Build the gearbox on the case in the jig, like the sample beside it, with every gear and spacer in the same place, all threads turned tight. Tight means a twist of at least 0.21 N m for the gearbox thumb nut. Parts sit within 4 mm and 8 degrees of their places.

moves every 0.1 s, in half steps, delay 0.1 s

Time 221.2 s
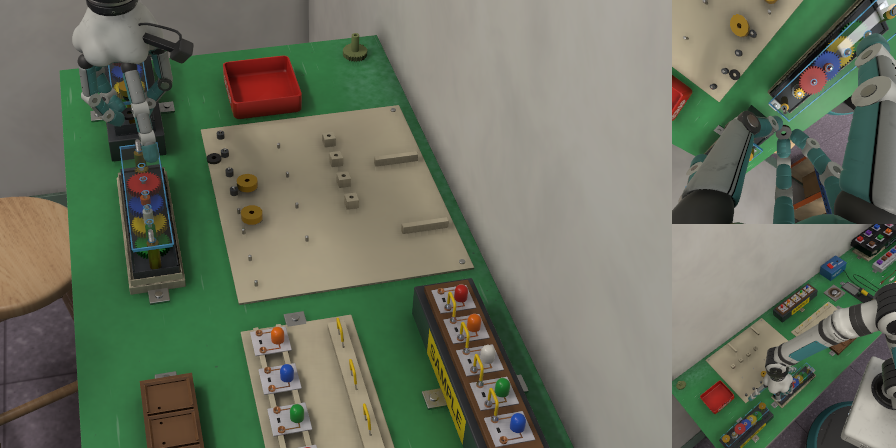C542 R442696525500600500400500492016t500484647i606466635m510513647r491512647l394466635e400560468

R500502497
hold
Ri499500501m498498498r502499499
hold
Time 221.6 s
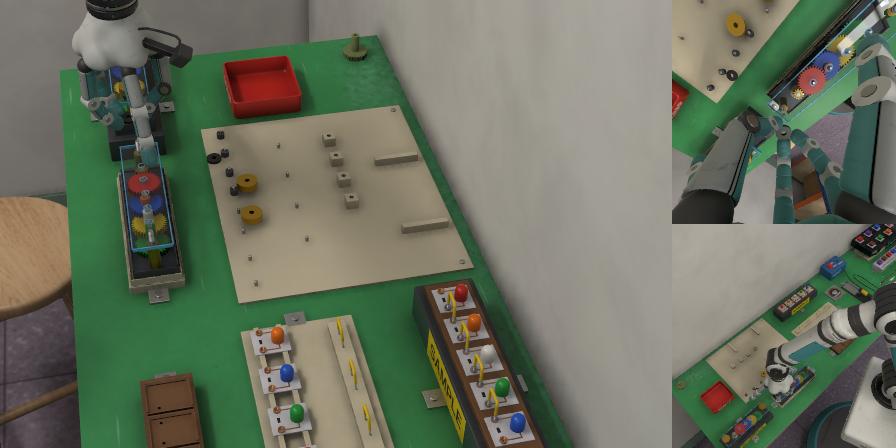C542 R442697524500600500400500492016t500484647i606466635m510513647r491512647l394466635e400560468

hold
hold
hold
R500502497
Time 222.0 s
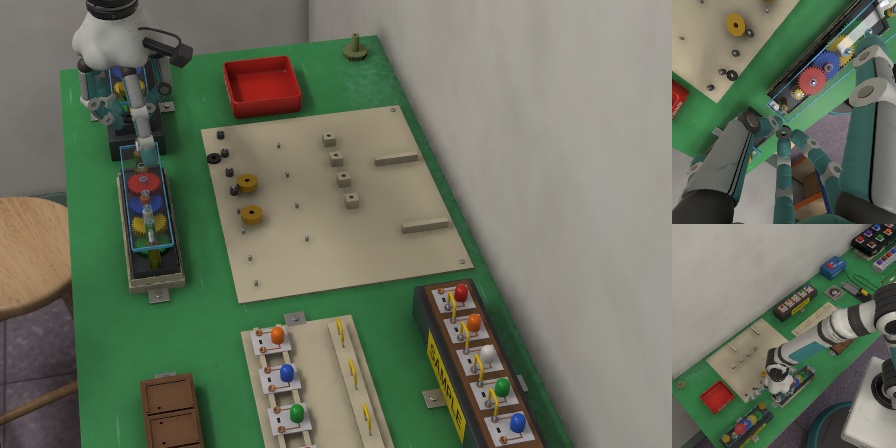C542 R442697524500600500400500492016t500484647i605466635m509513647r491513647l394466635e400560468

R503506497
R506512492
R510518490
R506522492
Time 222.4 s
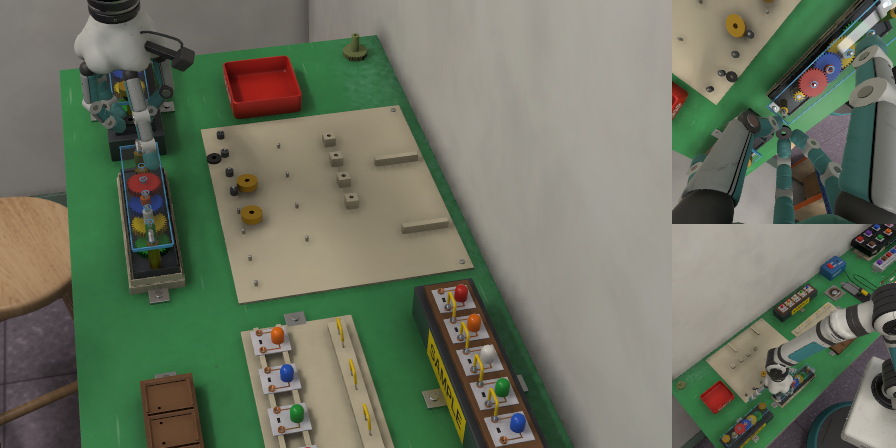C542 R443698524500600500400500492016t500484647i605466635m509513647r491513647l394466635e401560469

R503522497501500498500
R500518497
R500512497
R500510497
